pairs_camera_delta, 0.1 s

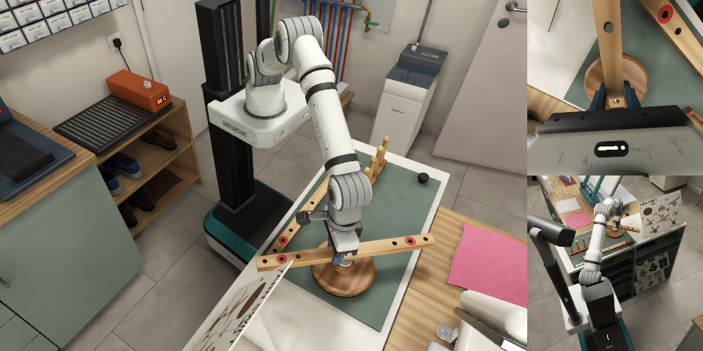R 171 187 834, 2 70 71, -14 -70 70, 29. Base. Camera 820, -2 -70 -71

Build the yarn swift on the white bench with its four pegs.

position x=+1 y=+3 z=+4 rotation rx=+0.0 ry=+0.1 rz=-0.1 grip=-29 | base forward=+0 left=+0 turn_left=+0.0
